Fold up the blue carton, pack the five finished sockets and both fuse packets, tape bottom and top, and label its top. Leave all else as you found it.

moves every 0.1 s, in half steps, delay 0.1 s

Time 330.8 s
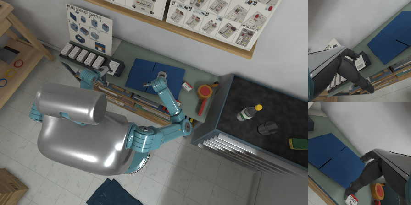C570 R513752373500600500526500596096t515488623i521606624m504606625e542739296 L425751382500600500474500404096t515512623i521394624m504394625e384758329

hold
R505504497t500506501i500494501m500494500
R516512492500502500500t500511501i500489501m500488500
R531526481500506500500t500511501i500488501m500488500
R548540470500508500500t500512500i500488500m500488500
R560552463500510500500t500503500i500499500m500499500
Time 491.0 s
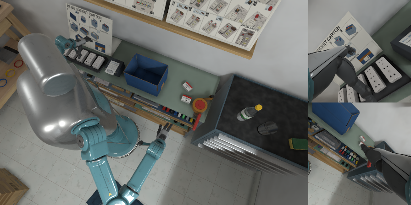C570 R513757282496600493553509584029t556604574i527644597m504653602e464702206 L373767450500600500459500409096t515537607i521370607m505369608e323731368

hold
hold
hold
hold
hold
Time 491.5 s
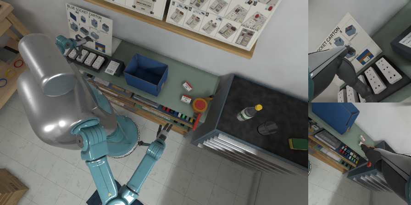C570 R513757282495600492553509584029t556604574i527644597m504653602e463702206 L373767450500600500459500409096t515537607i521370607m505369608e323731369

hold
L496518502t500497502i500504503m500504503
L491538505500498500500t500491507i500510508m500509508
L483564507t500493506i500502501m500501500
L478584510500498500500t500492505i500505503m500503500e502502490
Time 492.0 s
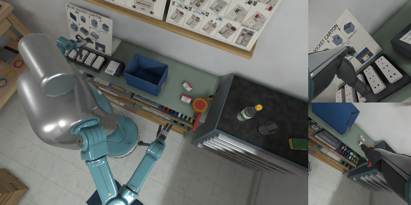C570 R513757282495600492553509584029t556604574i527644597m504653602e463702206 L372772451500600500459500409096t515532611i521376612m505375613e324731368

L480596509500496500500t500500501i500503503m499504503e497498499
L481596508t500500501i500503503m499503504e505504502
L489588506t500500501i500503503m500503503e516512500
L496576502t500498501m500503502e521516500
L498552501t500498501i500502501m500501501e516514500
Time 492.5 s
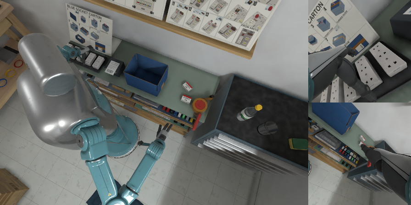C570 R513757282495600492553509584029t556604574i527644597m504653602e463702206 L368795453500600499461500408096t515528614i521379615m504378615e326733367

L500532500t500491504i500508503m500505502e509508500
L500514500t500500499i500501501m500501501e504504500
Lt500498501i500501501m500501501e502500499
Li500500501
Lt500502499i500498499m500499500
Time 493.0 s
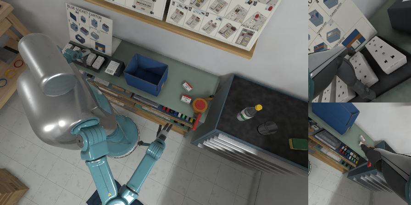C570 R513757282495600492553509584029t556604574i527644597m504653602e463702206 L367801452500600500461500408096t515524616i521383617m504381617e328734368

Lt500502499
Lt500497502i500504503m500506504
Lt500489507i500512507m500512507
Lt500489507i500513508m500513508
Lt500495503i500506504m500512505
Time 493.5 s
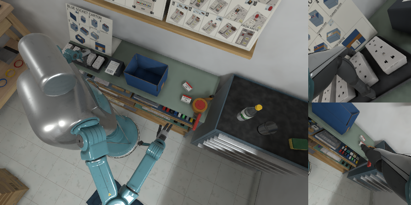C570 R513757282495600492553509584029t556604574i527644597m504653602e463702206 L368801453500600500461500408096t515521619i521386620m504388622e328734368

Lt501496501i500505502m500500499
Lt500484506i500511504m500498498
Lt500481507i500511504m500499499
Lt500484506i500508503m500499500
Lt501483506i499507502
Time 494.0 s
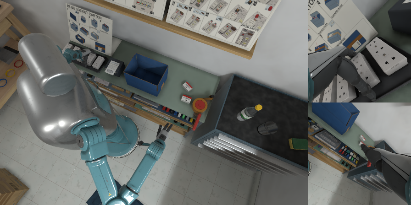C570 R513757282495600492553509584029t556604574i527644597m504653602e463702206 L368800453501600500461500408096t514524618i521386620m504392624e328734368

hold
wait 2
L498504496
L499498498
L499480498
L499454498
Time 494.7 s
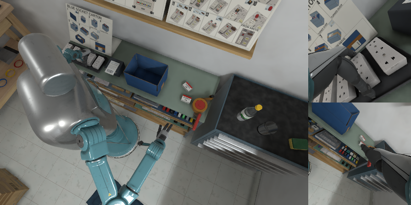C570 R513757282495600492553509584029t556604574i527644597m504653602e463702206 L368800453500600500461500408096t515520619i521386621m504391624e328734368

L508428498500502500500
L521410493500508500500
L541400492500516500500
L562398489500522500500
L580400498500528500500
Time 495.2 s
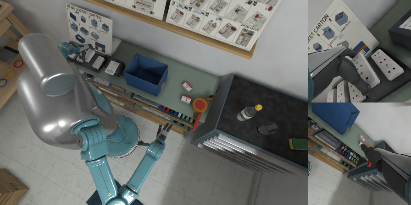C570 R513757282495600492553509584029t556604574i527644597m504653602e463702206 L372782451500600500456500410096t515520619i521386621m504391624e323730369

L592406507500534500500
L602414516500536500500
L606424516500534500500
L613430508499534498500
L617434494499536498500
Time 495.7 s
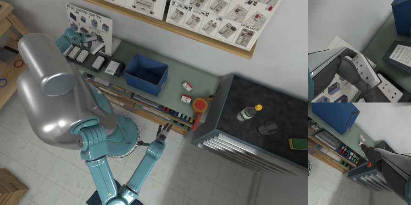C570 R513757282495600492553509584029t556604574i527644597m504653602e463702206 L396758453500600501432500426096t515520619i521386621m504391624e324728393

L618440478500536500500
L615446466500534500500
L613452453499536498500
L610456439499538498500
L606460427499538498500
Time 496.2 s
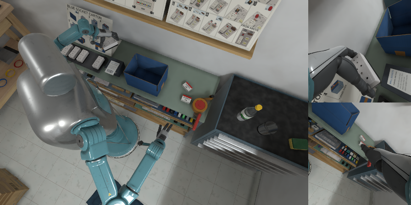C570 R513757282495600492553509584029t556604574i527644597m504653602e463702206 L426743447499600501413500451096t515520619i521386621m504391624e339723421

L602464416499540498500e602506543
L601472414498544496500e613516526
L605480417496546497500e622518512
L613488426497546499500e626514503
L621496438499546498500e630508492
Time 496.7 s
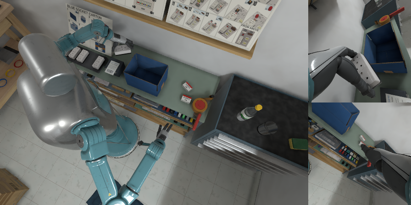C570 R513757282495600492553509584029t556604574i527644597m504653602e463702206 L452736426499600500401499486096t515520619i521386621m504391624e367723432

L624508447499546498500
L627518453499546498500
L621530458499544498500
L613540460500540496500
L589542468500532496500
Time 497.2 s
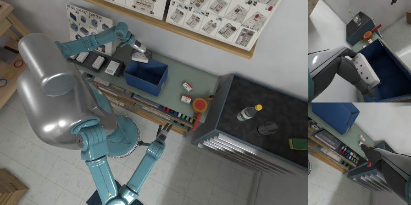C570 R513757282496600492553509584029t556604574i527644597m504653602e463702206 L483738413498600500404498526096t515520619i521386621m504391624e399722428

L563536478498520496500
L535524488499510498500
L513512495501504497500
hold
hold
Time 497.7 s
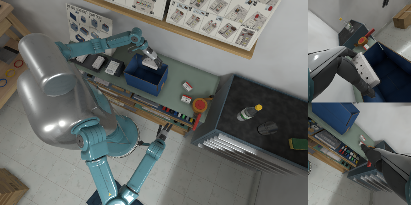C570 R513757282495600492553509584029t556604574i527644597m504653602e463702206 L498746408499600500410499543096t515520619i521386621m504391624e410721422

L502518504
L501540506
L502568508500498500500
L504588507500496500500
L505600502
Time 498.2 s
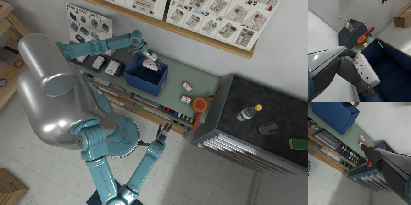C570 R513757282495600492553509584029t556604574i527644597m504653602e463702206 L498753409500600501409500542096t515520619i521386621m504391624e409723421

L508602498
L509602495
L509600495
L507598496
L504594498
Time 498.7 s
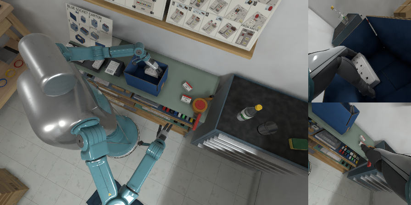C570 R513757282495600492553509584029t556604574i527644597m504653602e463702206 L500780409500600500409500541096t515520619i521386621m504391624e409729414

L502578499
L500558500
L500536500
L500522500
hold
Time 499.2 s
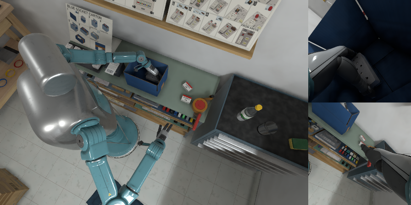C570 R513757282495600492553509584029t556604574i527644597m504653602e463702206 L500798408500600500409500541096t515520619i521386621m504391624e412731408

hold
L500500500
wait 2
Lt500493503i500503501
Lt500499500i500499500
Lt500501499m500499499
Lt500501499i500498499m500498499
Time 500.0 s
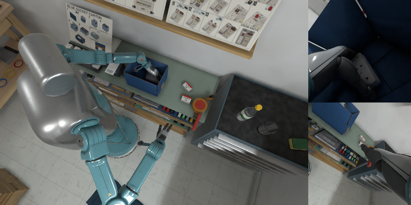C570 R513757282495600492553509584029t556604574i527644597m504653602e463702206 L501799409500600500409500541096t514522619i521386621m504391624e413731407

Lt500502499i500496498m500497498
Lt500503498i500496497m500496498
Lt500504497i500495496m500496497
Lt500502499i500496497m500497499
Lt500499500i500495496
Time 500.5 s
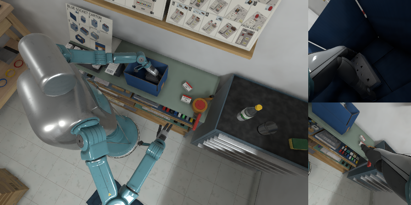C570 R513757282495600492553509584029t556604574i527644597m504653602e463702206 L501799409500600500409500541096t515526616i521384620m504386620e413731407

Lt501497502m500499500
Lt501497501i500496497
Lt501497501i501497498
Lt502498500
hold
L500492500
L500482500
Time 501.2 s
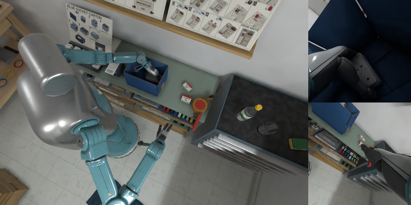C570 R513757282495600492553509584029t556604574i527644597m504653602e463702206 L501799409500600500409500541096t517522617i521384620m504385620e413731407

L500464500i500500499
L500448500i500500499
L498430501i500500499
L496416502i500498498
L495404503i500497497
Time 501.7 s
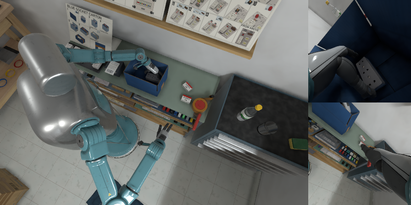C570 R513757282495600492553509584029t556604574i527644597m504653602e463702206 L500789408500600501409500541096t517522617i521388621m504385620e410731411

L493396504i500497497
L491392505i500496497
L491390505i500496497
L483394507498498501500i500496497
L472402511498494501500i500496497
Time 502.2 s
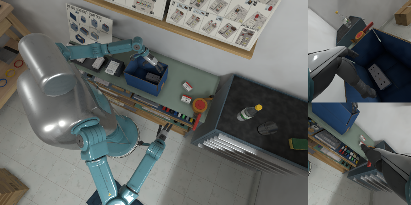C570 R513757282495600492553509584029t556604574i527644597m504653602e463702206 L498762410500600501409500541096t517522617i521388622m504385620e407726419

L447424519498486501500i500497497
L416450529498476501500i500497497
L389476539498468501500i501497497
L376492544500464500500i501496497
L370504545501462502500i501496497
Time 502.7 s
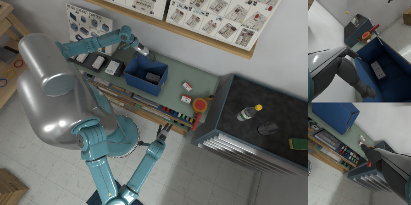C570 R513757282495600493553509584029t556604574i527644597m504653602e463702206 L482744415501600500403501525096t517522617i521389622m504385620e393725427

L367510544499460503500i500496497
L369514547498460501500i500496497
L372518553498460501500i500496497e352474491
L375522560499460503500i500496497e359466478
L381524566499460503500i500496497e371464467
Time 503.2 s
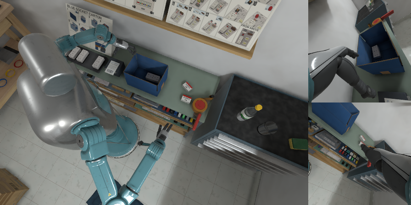C570 R513757282495600493553509584029t556604574i527644597m504653602e463702206 L448746428501600500400501490096t517522617i521389622m504385620e356723429

L383528569501462502500i500496497e384474449
L381530566501464502500i500496497e398490428
L377532559501464502500i500496497
L372536548501462502500i500496497
L367542535501462502500i501496497
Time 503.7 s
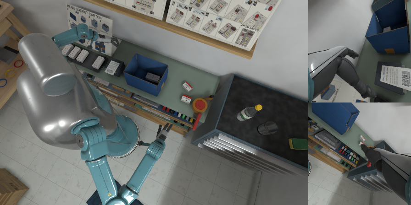C570 R513757282495600493553509584029t556604574i527644597m504653602e463702206 L418753444501600500409501458096t517522617i521389622m504385620e327718414

L365544522501462502500i501496497
L364548518501460502500i501496497
L367552519501460502500i500496497
L371554526499462503500i500496497
L375556533499462503500i500496497
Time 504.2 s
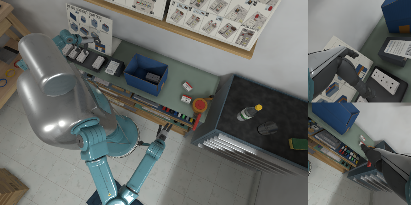C570 R513757282495600493553509584029t556604574i527644597m504653602e463702206 L384764450501600500428501430096t517522617i521389622m504385620e313718385

L379558537501464502500i500496497e515526444
L388560537501466502500i500496497e523534458
L411552529501472502500i500496497
L437538522501480502500i500496497
L464524513501488502500i500497497
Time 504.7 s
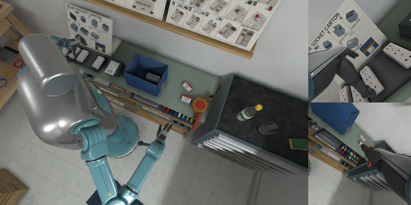C570 R513757282495600492553509584029t556604574i527644597m504653602e463702206 L355778459500600500453500412096t517522617i521388622m504385620e315722373

Li501497497
Li501496497
L502500499i501496497
Li500496497
L500504500t498501500i500495496m500499499
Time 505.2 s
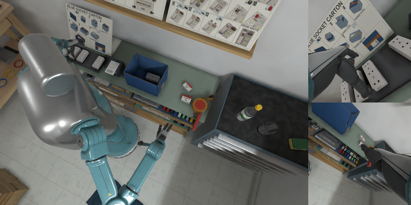C570 R513757282495600492553509584029t556604574i527644597m504653602e463702206 L350781461500600500458500409096t517522617i521389622m504385620e316723372

L500514500t497504498i500495496m500495497
L500530500i500495496
L500554500499498498500i500495496
L500570500t501501499i500495496m500499499
L499570498500498500500i500495496
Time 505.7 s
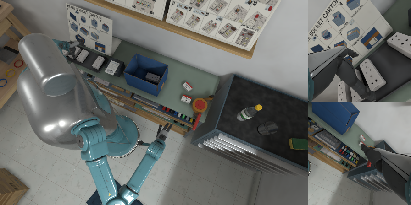C570 R513757282495600492553509584029t556604574i527644597m504653602e463702206 L350787461500600500458500409096t514525615i521387621m504380618e317725373

L499560498i500495496
L500542500i500496496
L500524500i500498497
L500512500i501496496
Li501497497
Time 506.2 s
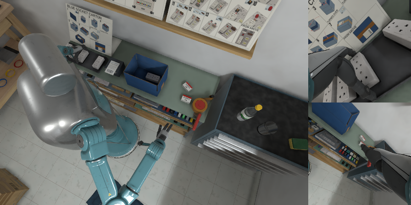C570 R513757282495600492553509584029t556604574i527644597m504653602e463702206 L350801461500600500459500409096t516526615i521384618m504380617e321729374

hold
hold
hold
Lt499496503i500504504m500506504
Lt500489507i500510507m500512507
Lt500489507i500512508m500512508
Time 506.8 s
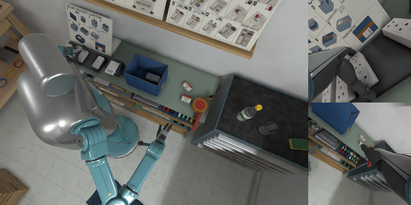C570 R513757282495600492553509584029t556604574i527644597m504653602e463702206 L350801461500600500459500409096t515524617i522382618m504383619e321729374

Lt500499501m500512505
Lt501498500i499507502m500500499
Lt500484506i499510504m500498498
Lt500482507i499506502
hold
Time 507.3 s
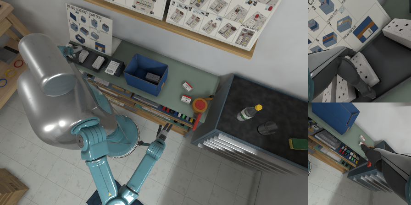C570 R513757282495600492553509584029t556604574i527644597m504653602e463702206 L350801461500600500459500409096t515521619i521388621m504391623e321729374

Lt501486505
hold
L501500502i500510504m500501501
L500494500
L500476500
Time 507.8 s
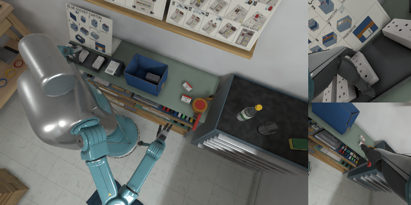C570 R513757282495600492553509584029t556604574i527644597m504653602e463702206 L350801461500600499459499409096t515518620i522385620m504390623e321729374

L502452499
L511428494500502500500
L524410490500508500500i499507503m500502500
L542402482499514498500t500491503i499508503
L565400472497520499500t500490503i499509503m500503500
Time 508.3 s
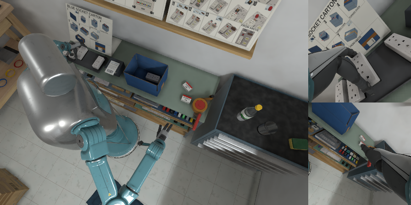C570 R513757282495600492553509584029t556604574i527644597m504653602e463702206 L353784459500600500455500411096t515515622i522388621m504391624e317725372

L584406466497526499500t500489503
L595412465497530499500t500487504i500509503
L601416473496534497500
L604420487496536497500t500485504i499510503m500503500
L610426498496536497500
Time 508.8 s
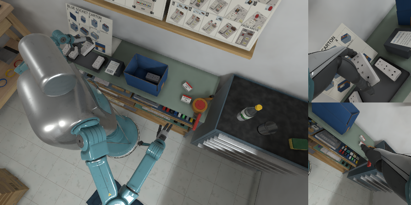C570 R513757282495600492553509584029t556604574i527644597m504653602e463702206 L376761451500600498434499424096t515516622i522390622m504391623e313719378

L615432502496536497500
L620438499497536499500m500504501
L623446489497534499500
L625452474496532497500
L624458461496532497500
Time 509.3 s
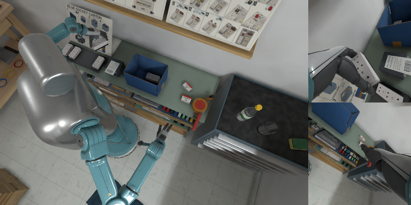C570 R513757282495600492553509584029t556604574i527644597m504653602e463702206 L406745450500600495414497449096t514515622i521390622m504392623e320714409

L611466454496530497500
L592474451496526497500
L580480450498522496500e554444567
L572484448498522496500e556456554
L563486448498520496500e564508531
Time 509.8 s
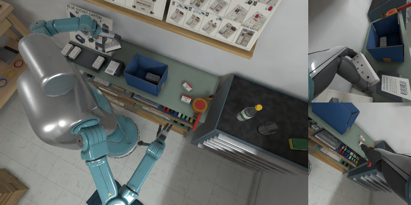C570 R513757282495600492553509584029t556604574i527644597m504653602e463702206 L431737437498600494404497471096t514515622i521390622m504392624e335699434

L560488447496520497500t500487503i500509503m501505501e571566510
L565490440495522496500e586584499
L578492425495530496500e606576498
L591494411496536497500
L603498413496540497500
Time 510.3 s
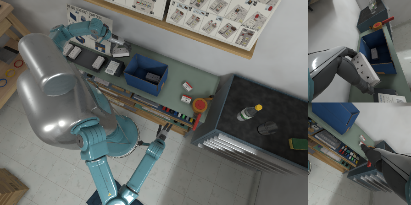C570 R513757282496600492553509584029t556604574i527644597m504653602e463702206 L449735421498600491400498492096t514515622i522390622m504392624e356711438

L612506424496540497500
L615516436496538497500
L617526442498538496500
L611536450498536496500
L599542456496530497500
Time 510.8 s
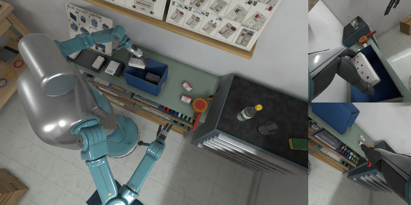C570 R513757282496600492553509584029t556604574i527644597m504653602e463702206 L478739403496599490404499528096t514515622i522390622m504392624e391720432

L572538469496522497500
L542528482498514496500
L520514494
hold
hold
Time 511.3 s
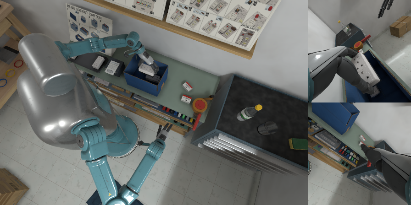C570 R513757282496600492553509584029t556604574i527644597m504653602e463702206 L491746397495599489409500542096t514515622i522390622m504392624e406721425

L501504502
L501518502
L500538500
L502566499
L505588497500498500500
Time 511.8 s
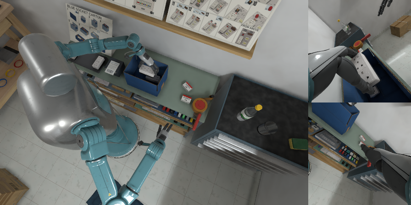C570 R513757282495600492553509584029t556604574i527644597m504653602e463702206 L492751397496599489409501541096t514515622i522390622m504392624e405722424

L507600496t501487504m499505501
L509602495
L510602497
L509600495
L507598496
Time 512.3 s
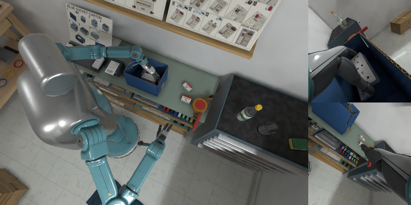C570 R513757282495600492553509584029t556604574i527644597m504653602e463702206 L494777396495599488409500541096t515516622i521391622m503392624e404729418

L504592498
L502578499
L500558500
L500536500
L500520500
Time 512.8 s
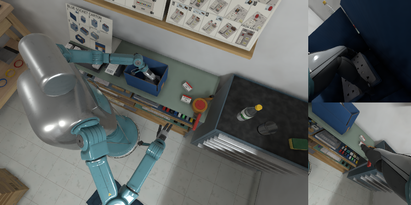C570 R513757282495600492553509584029t556604574i527644597m504653602e463702206 L494797395495599488409500541096t515516622i521391622m503392624e406733410

hold
L499506503
L499506503501500502500
hold
hold
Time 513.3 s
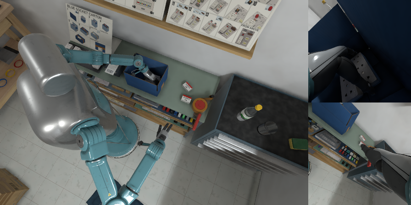C570 R513757282496600492553509584029t556604574i527644597m504653602e463702206 L495798395496599489409500541096t516516622i522391622m503392624e407733409

L500500500500500500500t498486504i499507503m501504501
hold
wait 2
L500500500500500500500
hold
hold
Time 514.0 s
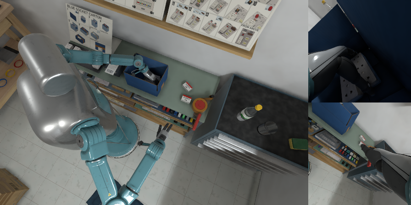C570 R513757282495600492553509584029t556604574i527644597m504653602e463702206 L495798395496599489409500541096t515516621i522389622m503392624e407733409

hold
L500500500
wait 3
Lt500489503i499507502m501503500
Lt500496501i500503501m500501500
Lt500501500i500499500m500499500
Lt500502499i500498499m500499499
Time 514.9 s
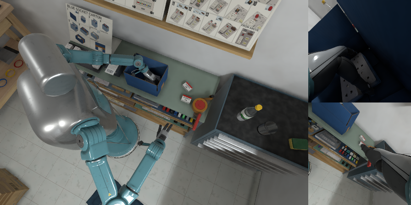C570 R513757282495600492553509584029t556604574i527644597m504653602e463702206 L495798395496599489409500541096t514516621i522389622m504392624e407734409

Lt500502499i500498499m500498499
Lt500503498i500498498m500497498
Lt500505496i500495497m500494497
Lt501504497i499498498
Lt501501498
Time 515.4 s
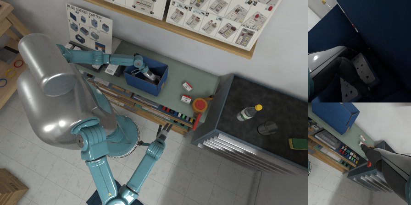C570 R513757282495600492553509584029t556604574i527644597m504653602e463702206 L495798395496599489409500541096t514522618i522384619m503387621e407733409

Lt502500500
Lm501499500
Lt502500501
Lt500499500
L498504501t499499500
L499504503
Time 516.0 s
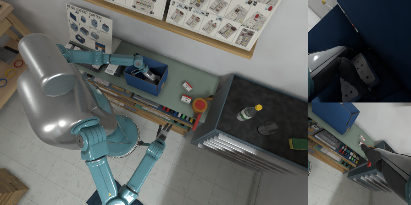C570 R513757282495600492553509584029t556604574i527644597m504653602e463702206 L495798395496599489409500541096t517522618i521385618m504384620e407733409

L499494503498500501500
L500476500
L498456501
L498438501
L498420501
